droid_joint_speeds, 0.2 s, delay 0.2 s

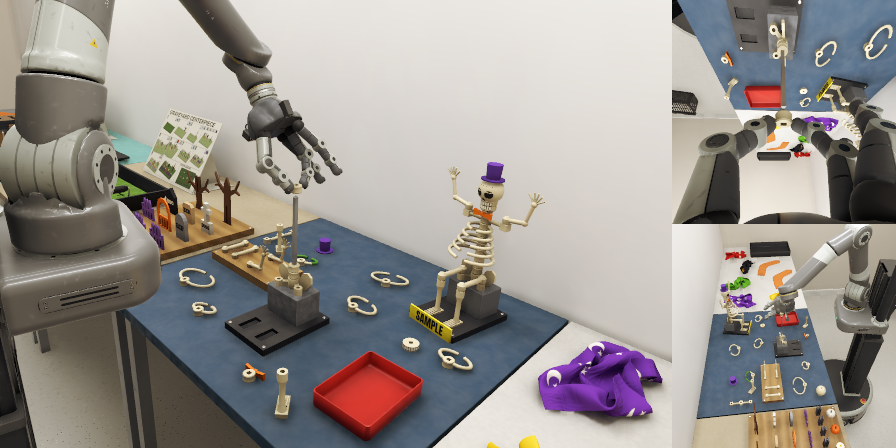R joints -53 18 -23 115 -47 71 16, 495 112 335, 14 -50 -85, 98 20 4, 19, tips 0 -23 176, 30 93 176, 0 19 178, -30 94 177. Torso joints 834. Base. Camera -13 -755 636, 54 76 -37, 82 -56 5

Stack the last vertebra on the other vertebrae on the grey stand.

[0.01, 0.05, 0.01, -0.02, 0.01, 0.02, 0.00, 0.98, 0.000, 0.000, 0.000, 0.000, 0.000, 0.000, 0.000, 0.000, 0.000, 0.000, 0.000, 0.000, 0.000, 0.000, 0.000, 0.00]
